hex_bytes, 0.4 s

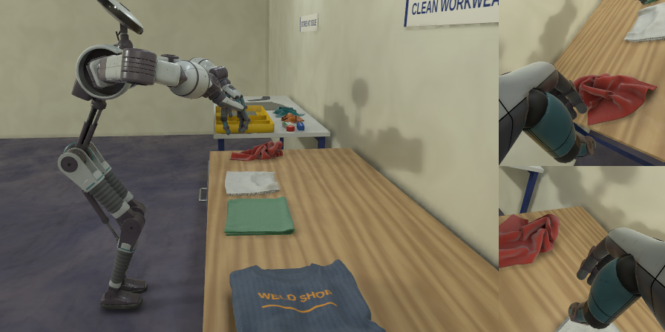R -69 414 1962, 7 100 4, 88 -8 46, 42, tips 21 27 153, 30 89 154, 6 90 154. L -82 416 2382, 7 100 -5, -79 9 61, 42, tips 21 -27 153, 30 -89 155, 6 -89 154. Base. Camera 1417, 0 29 96, 100 0 0

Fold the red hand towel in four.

800800800800800800A58800800800800800800800800800800800800800800800A638008008008008008008008008007FD9367FF
